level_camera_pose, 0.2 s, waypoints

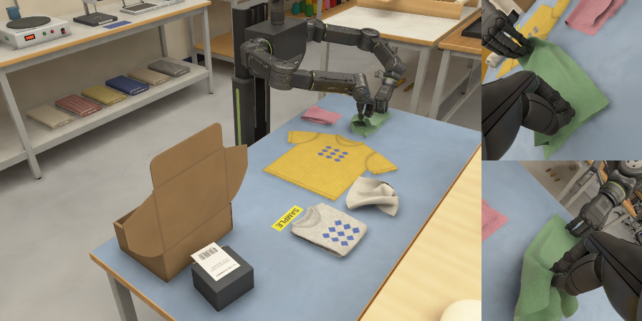R 473 825 1577, 0 100 0, 64 0 77, 0, tips 11 31 104, 21 38 104, 4 41 106, -11 38 103, -23 40 92. L 580 870 1705, 0 100 0, 64 0 76, 0, tips 12 -36 102, 20 -37 104, 3 -37 104, -11 -38 102, -23 -40 92. Base. Camera 882, -2 55 84, 100 4 0
R618706644500600500564500577000t500500500i500500500m500500500r500500500l500500500 L645718676500600500564500576000t500500500i500500500m500500500r500500500l500500500 B500500500

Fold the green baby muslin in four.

R617706645t504518493i496492497m500493496 Lt502489495i496506497m501504498
